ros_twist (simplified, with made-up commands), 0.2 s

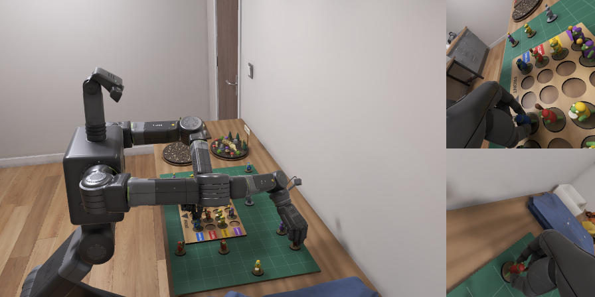R 655 -222 41, 0 0 -100, 40 -92 0, 7, tips 15 30 124, 15 61 125, 6 43 74, -10 40 66, -21 39 59. L 334 6 42, -1 1 -100, 34 -94 -2, 5, tips 15 -32 124, 16 -59 126, 6 -44 69, -9 -41 61, -21 -40 55. Base. Camera 185 -1206 875, 19 89 -41, 98 -22 -1

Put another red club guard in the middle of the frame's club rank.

right_twist: {linear: {x: 0.000, y: 0.000, z: 0.000}, angular: {x: 0.00, y: 0.00, z: 0.00}}
right_gripper: {position: 0.002}
right_thumb: {thumb_x: 0.000, thumb_y: 0.006, thumb_z: 0.000}
right_index: {index_x: 0.001, index_y: -0.011, index_z: 0.000}
right_middle: {middle_x: 0.000, middle_y: 0.000, middle_z: 0.000}
right_ring: {ring_x: 0.000, ring_y: 0.000, ring_z: 0.000}
right_little: {little_x: 0.000, little_y: 0.000, little_z: 0.000}
left_twist: {linear: {x: 0.000, y: 0.000, z: 0.000}, angular: {x: 0.00, y: 0.00, z: 0.00}}
left_gripper: {position: 0.000}
left_thumb: {thumb_x: 0.000, thumb_y: 0.000, thumb_z: 0.000}
left_index: {index_x: 0.000, index_y: 0.000, index_z: 0.000}
left_middle: {middle_x: 0.000, middle_y: 0.000, middle_z: 0.000}
left_ring: {ring_x: 0.000, ring_y: 0.000, ring_z: 0.000}
left_little: {little_x: 0.000, little_y: 0.000, little_z: 0.000}
cmd_vel: {linear: {x: 0.000, y: 0.000}, angular: {z: 0.00}}
